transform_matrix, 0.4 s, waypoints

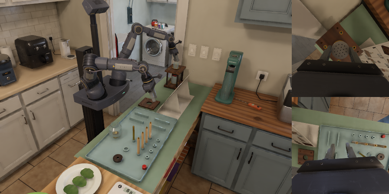R 603 -181 1137, 35 9 -93, 26 -97 0, 36. L 454 571 1140, 27 26 -93, 71 -71 0, 57. Base. Camera 1093 -1195 1817, -41 75 -51, 87 49 2
right matrix: 0.899 0.260 0.352 0.603 0.242 -0.966 0.095 -0.181 0.365 0.000 -0.931 1.137; gripper: 0.036
left matrix: 0.654 0.707 0.269 0.454 0.656 -0.708 0.263 0.571 0.376 0.005 -0.926 1.140; gripper: 0.057
base: 0.000 0.000 0.000

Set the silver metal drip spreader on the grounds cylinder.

right matrix: 0.899 0.260 0.353 0.603 0.242 -0.966 0.095 -0.181 0.365 -0.001 -0.931 1.137
left matrix: 0.655 0.706 0.269 0.454 0.656 -0.708 0.262 0.572 0.376 0.005 -0.927 1.119; gripper: 0.051
